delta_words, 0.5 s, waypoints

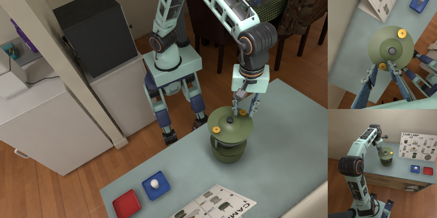R 164 600 431, 0 100 -1, -96 0 27, 37. Base. Camera 1706, -16 77 62, 98 20 0

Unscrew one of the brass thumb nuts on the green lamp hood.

R right 0 cw 69 B500500500
